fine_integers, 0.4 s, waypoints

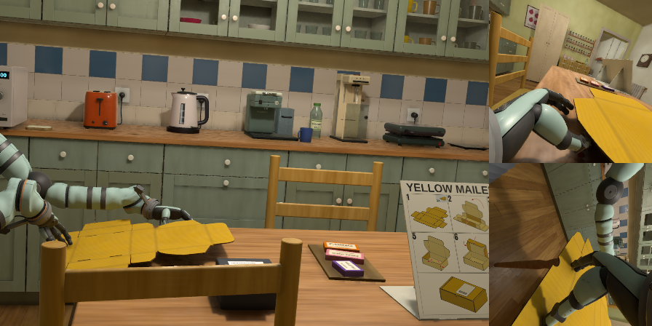R 454 -40 2, 50 3 -86, 0 100 3, 81, tips 12 -11 103, 18 89 104, 4 89 105. L 751 157 18, 34 -85 -41, -94 -33 -9, 53, tips 13 -6 105, 18 -72 105, 3 -73 105. Base. Camera 738 -1514 460, 11 98 -14, 99 -10 8
45397,-3987,164,177,26165,434,8060,1249,-1057,10316,1757,8908,10423,387,8898,10497,75102,15740,1831,17947,-13465,12460,5329,1277,-649,10480,1766,-7211,10549,330,-7264,10532,0,0,0

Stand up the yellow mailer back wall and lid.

45912,-3996,2181,183,26166,423,8060,1237,-1109,10335,1785,8896,10429,393,8918,10494,75196,13924,1812,17950,-13474,12457,5335,1299,-671,10488,1761,-7232,10549,331,-7284,10535,-31,38,-3
